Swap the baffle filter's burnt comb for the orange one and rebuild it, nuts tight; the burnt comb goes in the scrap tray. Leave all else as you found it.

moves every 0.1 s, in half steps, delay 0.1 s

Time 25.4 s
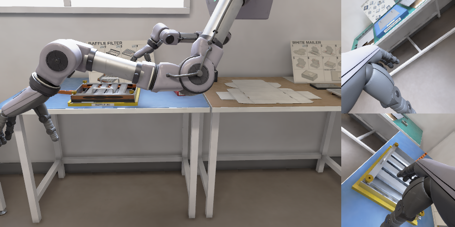C520 R462572608500600500400500495096t515488623i526605624m505606625r484606622l460602603e565528633 L414572406500600500600500505096t515512623i526395624m505394625r484394622l460398603e514539429

hold
B499497504
B497488513
B494476526
B491463539
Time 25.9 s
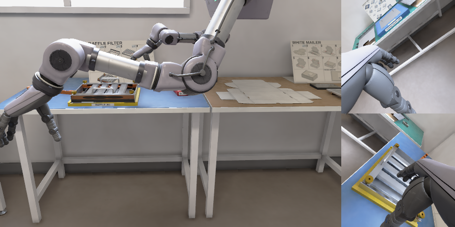C520 R461572608500600500400500493096t515488623i526605624m505606625r484606622l460602603e564528635 L417572405500600500600500507096t515512623i526395624m505394625r484394622l460398603e516539430

B488452551
B487444560
B486439566
B486436570
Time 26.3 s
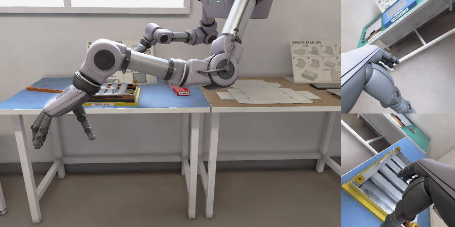C520 R452572613500600500403500477096t515488623i526605624m505606625r484606622l460602603e551528654 L440572406500600500597500522096t515512623i526395624m505394625r484394622l460398603e532539444

B485434571
B486438567
B487442562
B488447557
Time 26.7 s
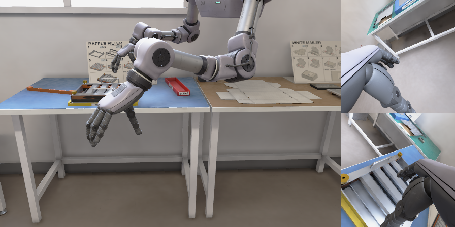C520 R439572618500600500409500458096t515488623i526605624m505606625r484606622l460602603e528528677 L469572413500600500591500542096t515512623i526395624m505394625r484394622l460398603e551539468

B490457547
B492468536
B495480522
B498491510
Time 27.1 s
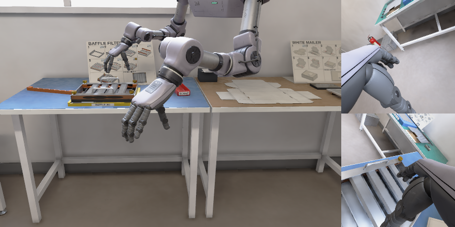C520 R430572619500600500415500447096t515488623i526605624m505606625r484606622l460602603e508528691 L486572420500600500585500553096t515512623i526395624m505394625r484394622l460398603e562539487

hold
hold
hold
hold
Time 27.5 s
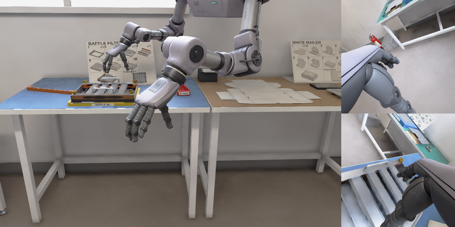C520 R429572619500600500416500446096t515488623i526605624m505606625r484606622l460602603e505528692 L487572419500600500584500554096t515512623i526395624m505394625r484394622l460398603e563539489

hold
hold
R493488502500510500500t500502501i500499501m500498500r500498500l500499501
R485476506500522500500t500505501i500495501m500495500r500495500l501496502
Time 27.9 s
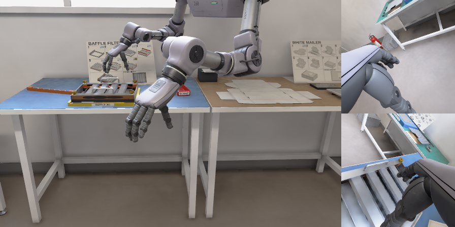C520 R429572619500600500415500447096t515488623i526605624m505606625r484606622l460602603e506528692 L487572420500600500584500554096t515512623i526395624m505394625r484394622l460398603e563539489

R475476514500532500500t500508501i499492501m500492500r501492500l501494503
R467486518500536500500t500509501i499491500m500490500r501490500l502493503
R463494520500536500500t500510500i500495499m500489500r501490500l501494503
R462496517500538500500t500511500i500497498m500489500r501490500l501494502
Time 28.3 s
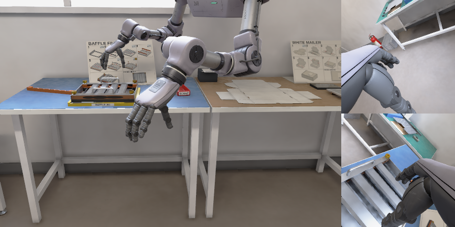C520 R423568622500600499405500468082t515498625i525593627m505596625r485596622l462595607e503529690 L487572420500600500584500554096t515512623i526395624m505394625r484394622l460398603e563539489

R464500518502538501500t500511500i500496499m500489500r501490500l501493502
R465500516502536501500t500511500i499493500m500489500r501489500l502492502
R467500518502536501500t500511500i499490500m500489500r501489500l502491501
R467500518502536501500t500510500i499489500m500495500r501494500l502490500
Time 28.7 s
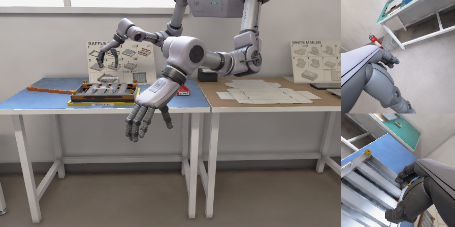C520 R416567626500600500400500494059t515511625i524587626m505582625r486583622l464586609e501536682 L487572420500600500584500554096t515512623i526395624m505394625r484394622l460398603e563539489

R468500516501538498500t500502500i499490500m500495500r500495500l502491500
R469500514501538498500t500502500i500496500m500496500r500496500l501497500
R466500515502538501500t500498500m500499500l501498500
R468500516502536501500t501514498i499493499m500497499
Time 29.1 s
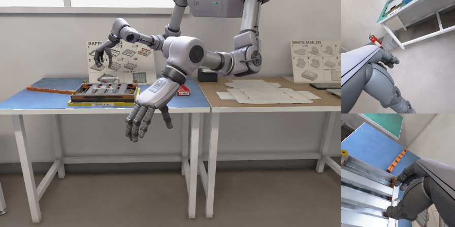C520 R409567629500600500402501522044t515517625i523577626m505575625r487576622l466577610e498542672 L487572420500600500584500554096t515512623i526395624m505394625r484394622l460398603e563539489

R468500516502536501500t500501500i500497500m500499500
R468500516502536501500t500506499i500496499m500497500
R469500514500536500500t499496500i500502500m500500501
R468500516500536500500
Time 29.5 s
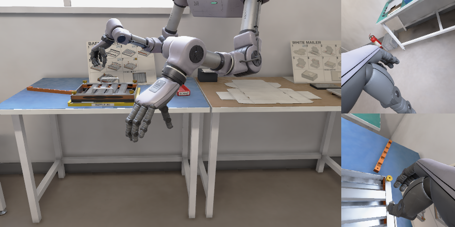C520 R402567632500600500412500547036t515522624i523573625m505574625r487575622l466575609e492545662 L487572420500600500584500554096t515512623i526395624m505394625r484394622l460398603e563539489

R467500518502536501500m500501500
R468500516502538501500
R468500516501538498500
R465500516501536498500
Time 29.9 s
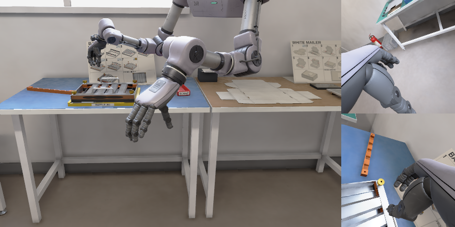C520 R396567636500600500428500569039t515520624i523574625m505574625r487575622l466575609e485545655 L487572420500600500584500554096t515512623i526395624m505394625r484394622l460398603e563539489

R464500518502536501500
R464500518502536501500
R464500518500536500500
R461498518500536500500
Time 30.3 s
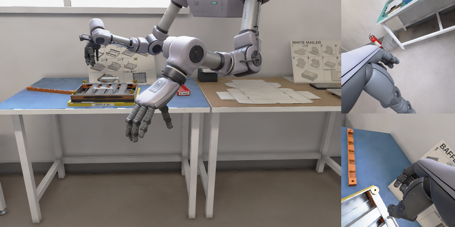C520 R388568640500600500448500586040t515520624i523575625m505574625r487575622l466575609e476542647 L487572420500600500584500554096t515512623i526395624m505394625r484394622l460398603e563539489

R461498518502534501500
R468500516502528501500
R481500508500516500500
hold
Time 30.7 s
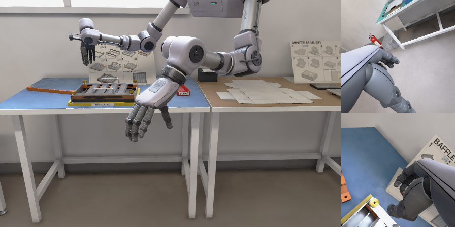C520 R381567643500600500469500595040t515520624i523575625m505574625r487575622l466575609e467538641 L487572420500600500584500554096t515512623i526395624m505394625r484394622l460398603e563539489

R499500502
hold
R500502500
R500510500e501512498 L500510500e500510500
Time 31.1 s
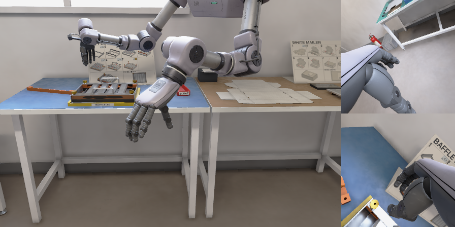C520 R380567644500600500469500595040t515520624i523575625m505574625r487575622l466575609e466537641 L487572420500600500584500554096t515512623i526395624m505394625r484394622l460398603e563539489

R500526500e501528498 L500528500e500528500
R500542500e501542498 L502544501e500542500
R500546500e501544498 L500546500e500544500
R500544500e501544498 L500544500e500544500
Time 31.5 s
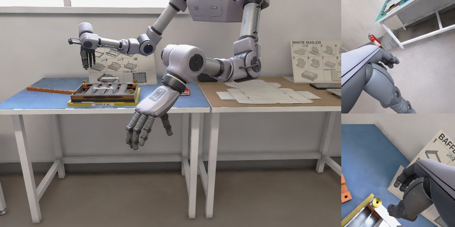C520 R380574644500600500469500595040t515520624i523575625m505574625r487575622l466575609e466542641 L487579420500600500584500554096t515512623i526395624m505394625r484394622l460398603e563544489

R500534500e500538500 L500532500e500538500
L500516500
R500502500
hold
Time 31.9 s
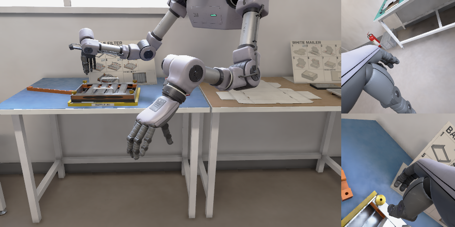C520 R380579644500600500469500595040t515520624i523575625m505574625r487575622l466575609e466549641 L487584420500600500584500554096t515512623i526395624m505394625r484394622l460398603e563551489

hold
hold
R502514501
R502530501
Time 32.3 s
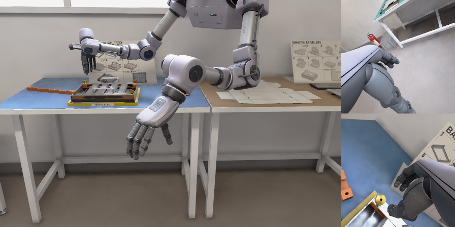C520 R380580644500600500469500595040t515520624i523575625m505574625r487575622l466575609e466549641 L487584420500600500584500554096t515512623i526395624m505394625r484394622l460398603e563551489

R503546502
R503552502502500501500
R502548501
R504532495
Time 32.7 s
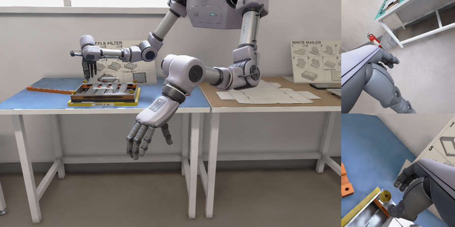C520 R381589644500600500469500595040t515520624i523575625m505574625r487575622l466575609e468551640 L487584420500600500584500554096t515512623i526395624m505394625r484394622l460398603e563551489

R514518478
R522506461
R491500458
R449500464
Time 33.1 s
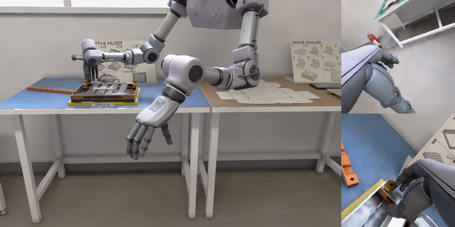C520 R384593639500600501469499595041t515520624i523577626m505574625r487575622l466575609e471553637 L487584420500600500584500554096t515512623i526395624m505394625r484394622l460398603e563551489

R420498467i499495500
R419496472i499491500 L495496496
R450498503m500492499
R491498538i500499500m500498500r501493499
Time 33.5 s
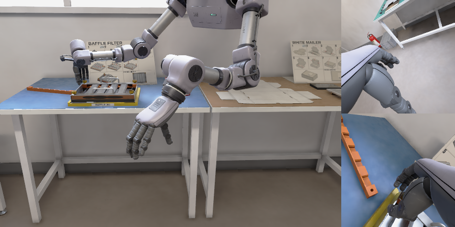C520 R369592635500600500469500595040t515520624i523574626m505575625r486579622l466575609e460545626 L487584420500600500584500554096t515512623i526395624m505394625r484394622l460398603e563551489

R548502556i500501500
R586500542r500499500
R580502500r500501500
R546500465r500501500
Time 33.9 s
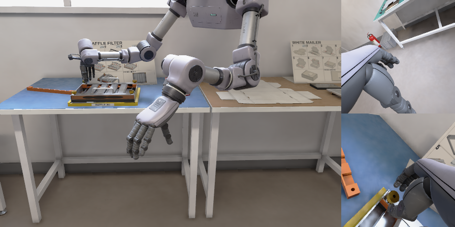C520 R380592643499600501469499595039t515520624i523574626m505574626r487574622l466575609e466550637 L487584420500600500584500554096t515512623i526395624m505394625r484394622l460398603e563551489

R491498456
R445498466
R417498468
R417498470i499491499
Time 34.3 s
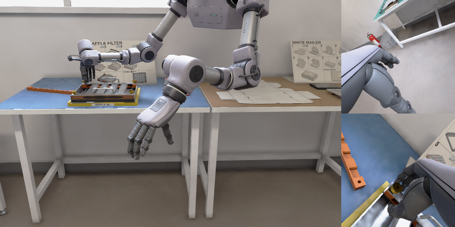C520 R378593637500600501470499595044t515520624i523579626m505579626r487575622l466575609e467550632 L487585421500600500584500554096t515512623i526395624m505394625r484394622l460398603e563551489

R452498501i500497499m500493498
R491498538i500500499r501493499
R548502556i500501500
R584502541m500501500r500499500
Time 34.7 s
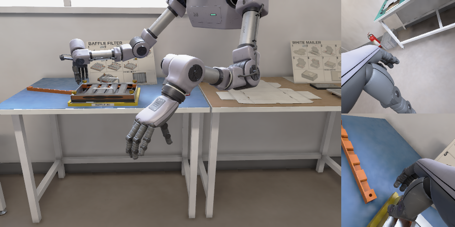C520 R370592640500600500469500595039t515520624i523574625m505574625r487575621l466575609e459544628 L487584420500600500584500554096t515512623i526395624m505394625r484394622l460398603e563551489

R582502501
R546500465
R490498457
R445498464
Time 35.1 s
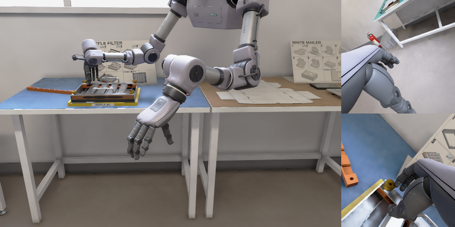C520 R384592639499600501469499595040t515520624i523575625m505575625r487574622l466575609e471553637 L487584420500600500584500554096t515512623i526395624m505394625r484394622l460398603e563551489

R417496468
R418498469i499492499
R452498501i500497500m500493499
R492500537i500499500
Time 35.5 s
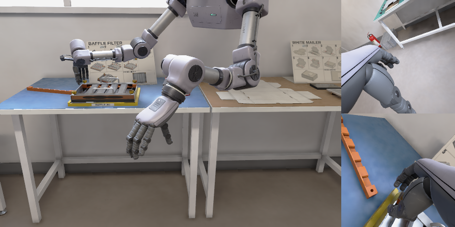C520 R369592634500600500469500595040t515520624i523574625m505576625r486579622l466575609e459545626 L486584420500600500584500554096t515512623i526395624m505394625r484394622l460398603e563551489

R548502556i500501500m500499500r500497500
R585500544i500501500
R580502500
R546502465r500501500
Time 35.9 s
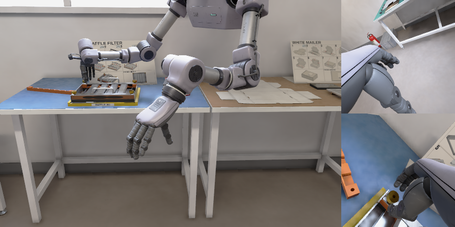C520 R380592643499600501469499595039t515520624i523574625m505574625r487574622l466575609e466550637 L487584420500600500584500554096t515512623i526395624m505394625r484394622l460398603e563551489

R489498454
R445498464
R417496468
R417496470i499491499
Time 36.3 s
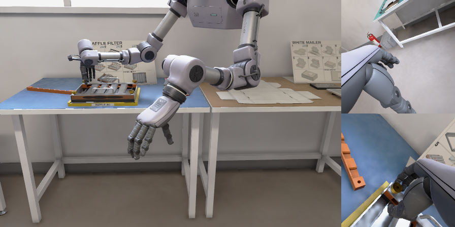C520 R378592637500600501470499595044t515520624i523579626m505578626r487575622l466575609e467550632 L487584421500600500584500554096t515512623i526395624m505394625r484394622l460398603e563551489

R450498500i500497500
R492500537r501493499
R548502556i500501500
R583500542r500499500
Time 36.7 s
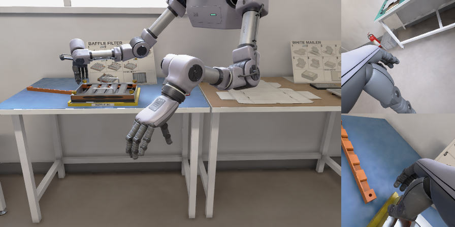C520 R370592640500600500469500595039t515520624i523574625m505574625r487574622l466575609e459544628 L487584420500600500584500554096t515512623i526395624m505394625r484394622l460398603e563551489

R582502501
R548502466r500501500
R491498456
R445498464
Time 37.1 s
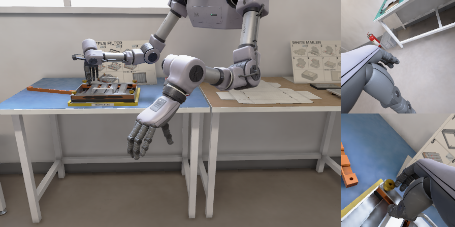C520 R384592639499600501469499595040t515520624i523575625m505574625r487574622l466575609e471553637 L487584420500600500584500554096t515512623i526395624m505394625r484394622l460398603e563551489

R417496468
R416496469i499491500
R450498500i500497500
R492500537r501494499
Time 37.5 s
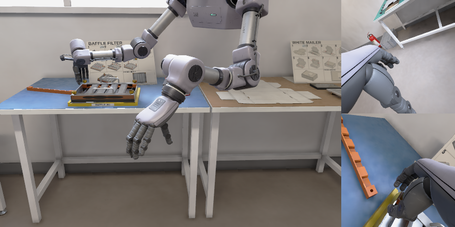C520 R369592634500600500469500595040t515520624i523574625m505575625r486579622l466575609e460545627 L487584420500600500584500554096t515512623i526395624m505394625r484394622l460398603e563551489

R550502557i500501500r500497500
R585500544r500499500
R580502500
R549502464
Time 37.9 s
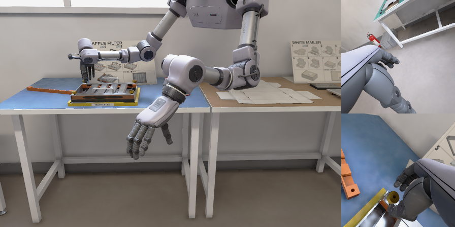C520 R380592643499600501469499595039t515520624i523574625m505574625r487574622l466575609e466550637 L487584420500600500584500554096t515512623i526395624m505394625r484394622l460398603e563551489

R491500456
R444498465
R417496468
R416496469i499492499
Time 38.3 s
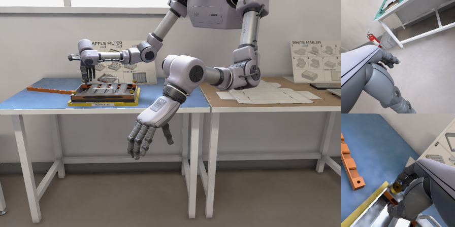C520 R378592637500600501470499595044t515520624i523579626m505578626r487574622l466575609e467550633 L487584421500600500584500554096t515512623i526395624m505394625r484394622l460398603e563551489

R450498500i500497500
R492500537i500499500
R548502556i500501500r500497500
R582500547r500499500
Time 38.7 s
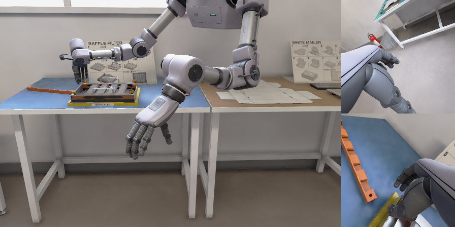C520 R370592639500600500469500595039t515520624i523574625m505574625r487575622l466575609e458544628 L487584419500600500584500554096t515512623i526395624m505394625r484394622l460398603e563551489

R566500522r500501500
R526500505r500501500
R498498499
hold
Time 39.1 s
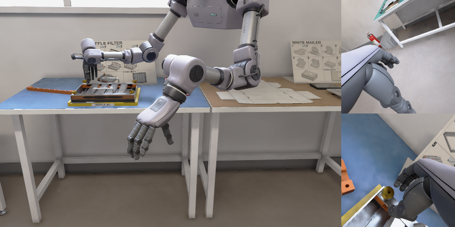C520 R381592644499600500469499595040t515520624i523575625m505574625r487575622l466575609e469551640 L487584420500600500584500554096t515512623i526395624m505394625r484394622l460398603e563551489

R502500497
R512502477
R515500456
R486500455
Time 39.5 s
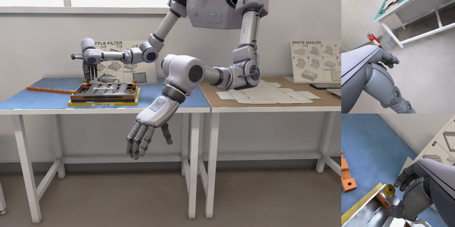C520 R382592641500600500469500595040t515520624i523575625m505574625r487575622l466575609e469552638 L487584420500600500584500554096t515512623i526395624m505394625r484394622l460398603e563551489

R448500466i500499500
R420498467i499493500
R417496470i499491500
R450498500i500497500m500493499
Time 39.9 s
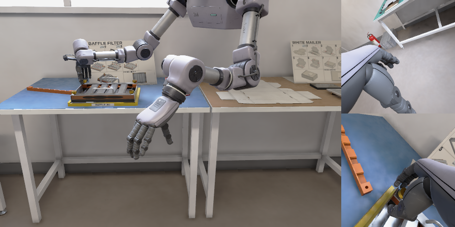C520 R372592635500600501470499595041t515520624i523575625m505578626r486580622l466575609e462547629 L487584420500600500584500554096t515512623i526395624m505394625r484394622l460398603e563551489

R492500537i500500499r501493499
R551504558i500501500
R586502545
R580502503m500501500
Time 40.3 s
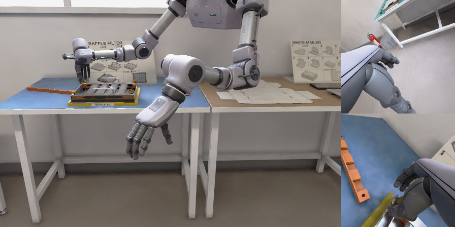C520 R375591642500600501469499595039t515520624i523574625m505574625r487574621l466575609e461546632 L487584420500600500584500554096t515512623i526395624m505394625r484394622l460398603e563551489

R546500465
R491498456
R445498464r500501500
R418498466
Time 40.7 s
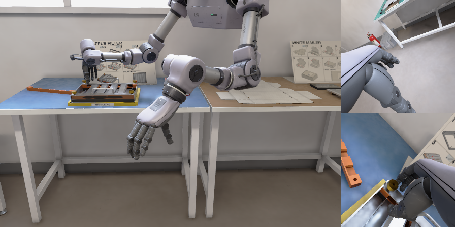C520 R381592638500600501470499595043t515520624i524581626m505575625r487574621l466575609e469552635 L487584420500600500584500554096t515512623i526395624m505394625r484394622l460398603e563551489

R418498469i499491499
R452498501i500498500m500493499r500499500
R491500538r501492500
R550502557i500501500m500499500r500497500
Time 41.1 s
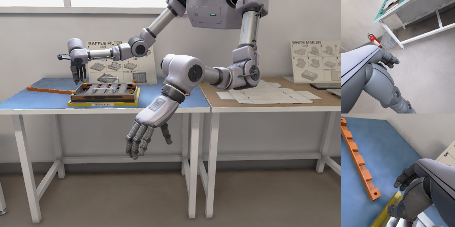C520 R368591636500600500469500595039t515520624i523573625m505575625r487576622l466575609e457543625 L486584419500600500584500554096t515512623i526395624m505394625r484394622l460398603e563551489

R586500542r500499500
R582502501r500501500
R550502467
R503500460
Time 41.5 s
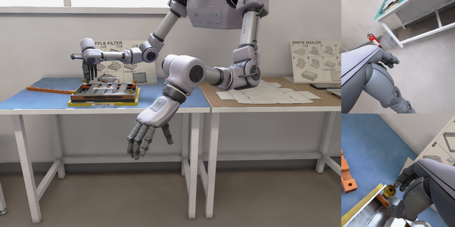C520 R383592641499600501469499595039t515520624i523574625m505574625r487574622l466575609e469551638 L487584420500600500584500554096t515512623i526395624m505394625r484394622l460398603e563551489

R471498478
R461498506
R468498523i499493499
R483500522i499494499
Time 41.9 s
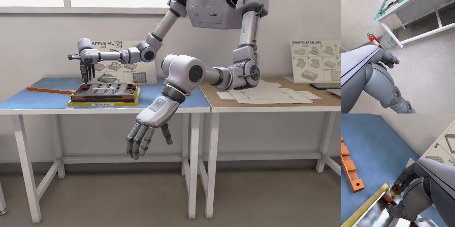C520 R378591639500600500469500595040t515520624i523576625m505574625r487575622l466575609e467550634 L486584420500600500584500554096t515512623i526395624m505394625r484394622l460398603e563551489

R492500511i500499500
R494500498
R495500496
Ri500501500
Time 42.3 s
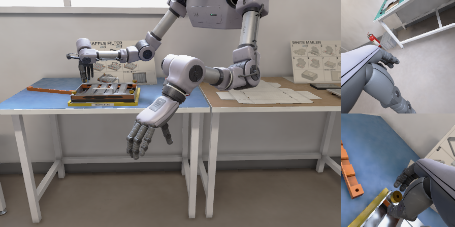C520 R376591641500600500469500595039t515520624i523574625m505574625r487575622l466575609e465549635 L487584420500600500584500554096t515512623i526395624m505394625r484394622l460398603e563551489

hold
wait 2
Rt500502500i500497500m500497500r500496500l501497500
Rt500504500i500496500m500495500r500495500l501495500
Ri500496500m500495500r500495500l501495500
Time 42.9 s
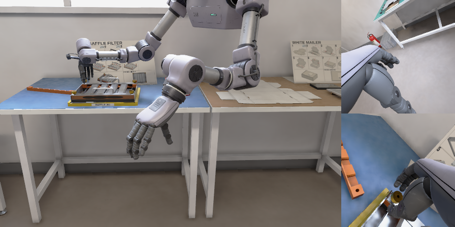C520 R376591641500600500469500595039t515520624i523574625m505573625r487574622l466575609e465549635 L487584420500600500584500554096t515512623i526395624m505394625r484394622l460398603e563551489

Ri500496500m500495500r500495500l501495500
Rt500503500i500496500m500495500r500495500l501495500
Ri500496500m500495500r500495500l501495500
Rt500503500i500496500m500495500r500495500l501495500
